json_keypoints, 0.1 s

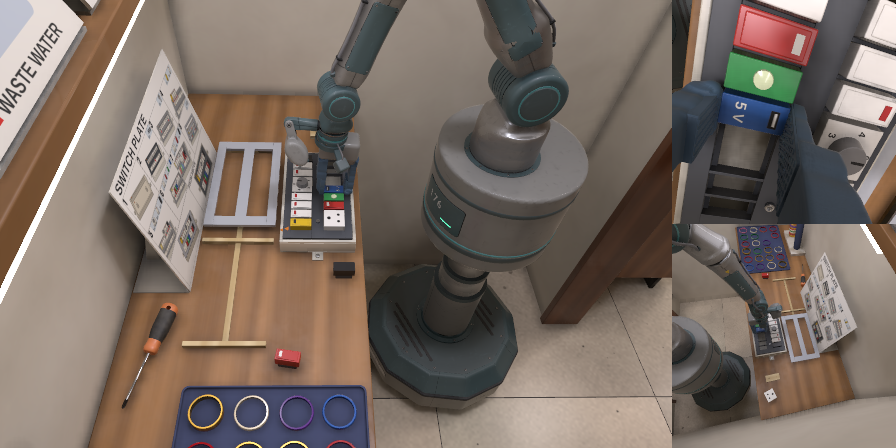R 425 -115 910, 8 -3 -100, 91 -40 9, 43. Base. Camera 766 616 1731, -30 -57 -76, -91 42 4
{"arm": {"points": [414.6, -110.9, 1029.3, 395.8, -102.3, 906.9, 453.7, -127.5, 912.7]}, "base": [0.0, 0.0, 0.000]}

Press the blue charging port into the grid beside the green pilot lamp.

{"arm": {"points": [414.2, -110.9, 1027.8, 389.2, -99.5, 904.6, 460.9, -130.8, 912.2]}}
